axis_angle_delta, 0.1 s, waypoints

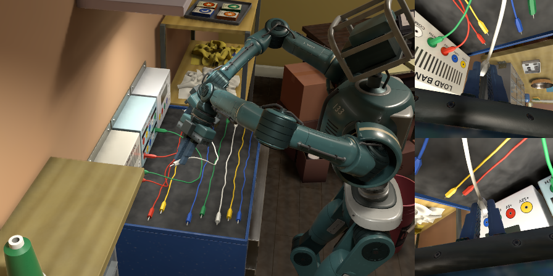R 598 -173 98, 50 -33 -80, 55 84 -1, 13. L 556 199 168, 38 43 -82, -74 67 0, 13. Base. Camera 319 1377 1082, 11 -81 -57, -99 -15 3

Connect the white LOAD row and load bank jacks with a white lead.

right position: 0.9 2.5 0.2; rotation: 0.00 0.00 1.00 6.0; gripper: 0.0
left position: 2.0 -1.5 -0.2; rotation: -0.04 -0.04 -1.00 9.0; gripper: 0.0
base: 0.0 0.0 0.0
